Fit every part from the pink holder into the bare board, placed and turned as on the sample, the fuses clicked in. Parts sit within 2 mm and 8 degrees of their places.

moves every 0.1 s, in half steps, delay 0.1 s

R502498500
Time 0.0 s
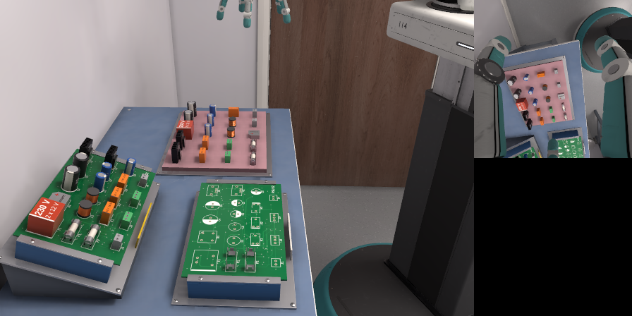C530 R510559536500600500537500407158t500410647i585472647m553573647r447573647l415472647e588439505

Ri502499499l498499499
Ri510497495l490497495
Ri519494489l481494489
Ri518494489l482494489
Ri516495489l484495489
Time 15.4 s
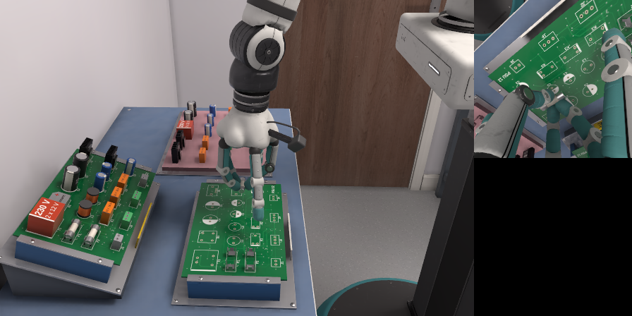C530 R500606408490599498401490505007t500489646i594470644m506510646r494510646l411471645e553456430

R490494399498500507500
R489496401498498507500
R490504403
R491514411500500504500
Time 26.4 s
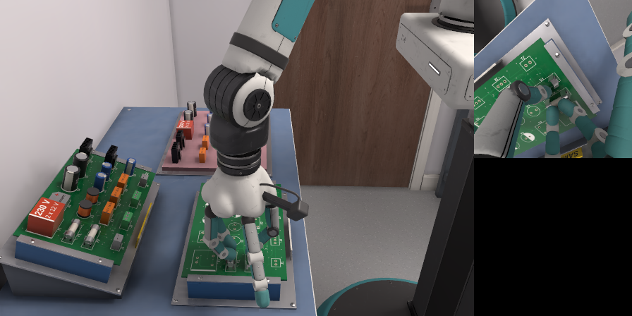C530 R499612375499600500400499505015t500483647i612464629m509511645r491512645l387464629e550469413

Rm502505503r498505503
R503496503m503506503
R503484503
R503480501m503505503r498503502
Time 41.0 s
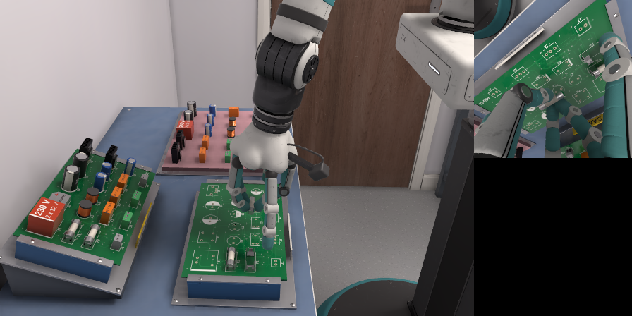C530 R504606394480598501402480505006t500487645i590471645m506508646r494508647l411471645e558455423

R500514408500500506500t500511494i499500500m491489492r510490492
R500528434500498504500
R501536463499498503500
R501524487499500503500m493490493r510491492
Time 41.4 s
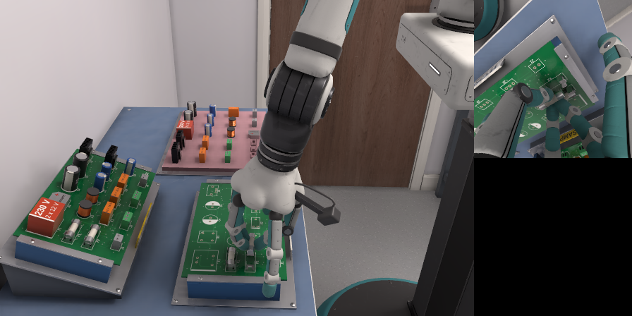C530 R503611376476597501403476504006t500487646i589471645m505508646r494508647l411471645e559461411

hold
R503496501498500501500
hold
hold
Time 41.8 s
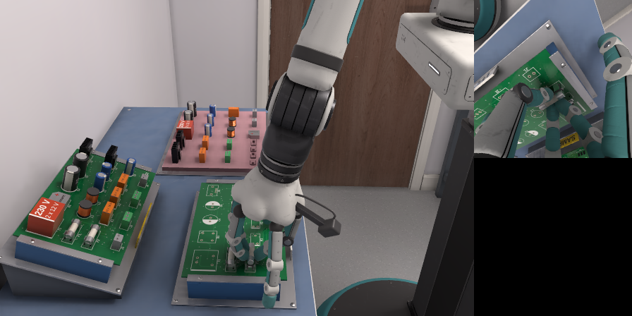C530 R503613375475597501403475505006t500487646i589471645m506508646r494508647l411471645e558464409

R501500504498502501500
R501502504
R503502503498502501500
R503498501
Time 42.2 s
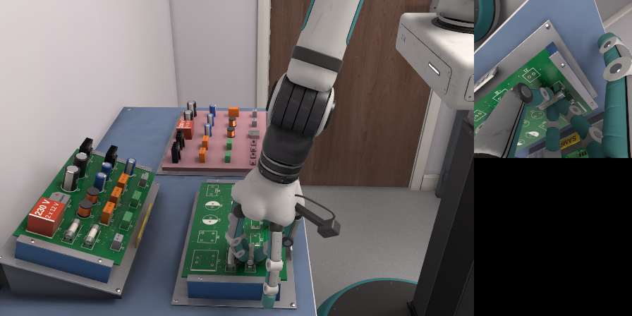C530 R503613375475597500403475506006t500487646i589471645m506508646r494508647l411471645e557464409

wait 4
Rm492489492
R501498504
hold
hold
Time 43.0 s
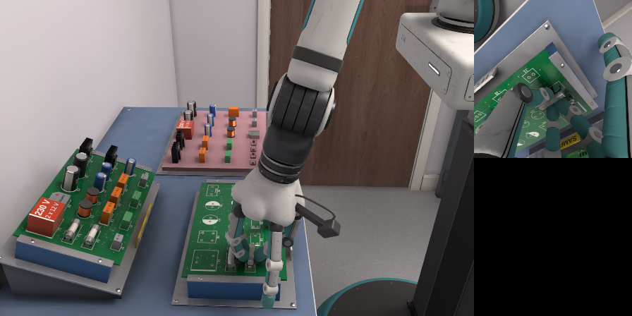C530 R503613375475597500403475506006t500487646i589471645m506508646r494508647l411471645e557464409

hold
R503498501500502500500
hold
hold
R503496501500502500500
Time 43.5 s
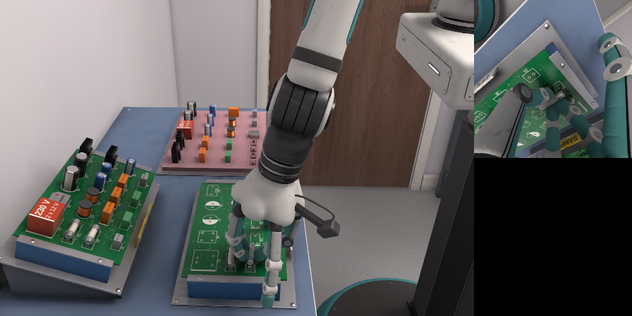C530 R503613375475597500403475507006t500487646i589471645m506508646r494508647l411471645e557464409

hold
Rm491489492r509492493
hold
hold
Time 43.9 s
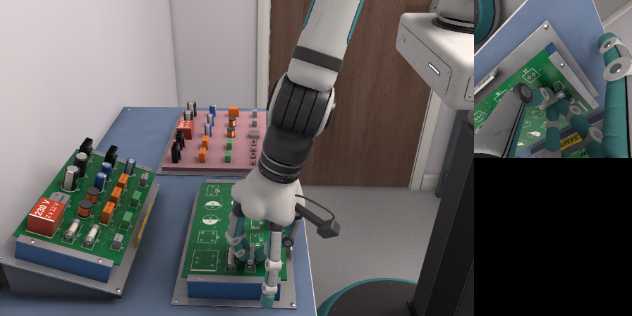C530 R503613375475597501403475508006t500487646i589471645m506508646r494508647l411471645e557464409

hold
R503500501t500508496m493492494r507494495
Rt500503499m498497498r503498499
Rt500499500m500501500r500501500
R501498502m500501500
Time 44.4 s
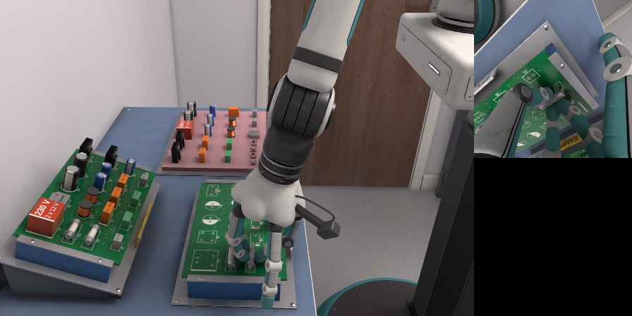C530 R503613375475597501403475508007t500486647i589471645m506508647r494508647l411471645e557464409

Rm500501499r499501499
Rt500499499m500500499
Rt500497499i502499499m502502499r498502499l498500499
Rt500496500m502503500r498503500
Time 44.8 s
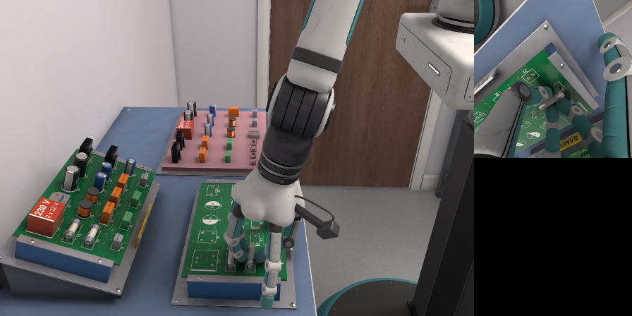C530 R503613375475597501403475508011t500484646i589471645m507510646r492510647l411471645e557464409

Ri504499498r498503500l496499498
Rt500499500i508498496m502503500r498503500l492497496
Rt500501500i514496491m502502500r498503500l488496493
Ri515495490r499502500l487496492
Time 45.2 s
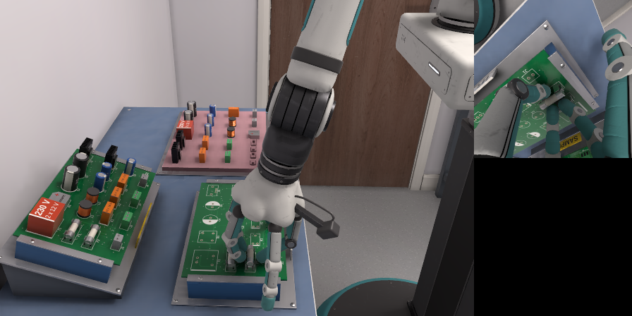C530 R503613375475597501403475508018t500481646i597469641m510513646r490513646l403468641e557464409

Rt500501501i514495490m501501501l488496492
Ri509497493l490497493
Ri505498495l493498494
R503496501
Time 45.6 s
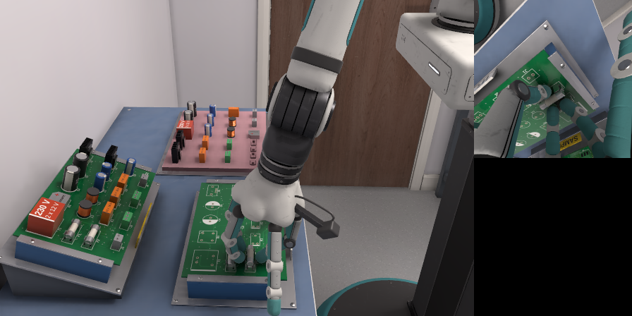C530 R503613375475597501403475508019t500482647i611464631m511514647r490514646l390464632e557464409

R503488501i504499496l497499497
R503482503i504499496
R506482504501500491500
R508486503500498483500l497499497
